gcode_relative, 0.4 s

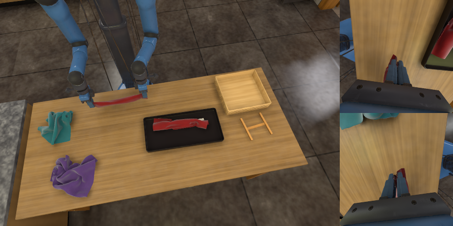R 375 -205 82, 18 0 -98, -98 0 -18, 11. L 370 123 81, 17 0 -99, 99 -1 17, 6. Base. Camera 1028 183 1121, -44 6 -90, 18 98 -2

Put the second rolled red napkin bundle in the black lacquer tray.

T1 G91 G1 X0.0 Y0.0 Z0.0 A0.0 B0.0 C0.0 S9.1
T2 G91 G1 X0.0 Y0.0 Z0.0 A0.0 B0.0 C0.0 S5.1
M100 (base) 0.0 4.9 0.0
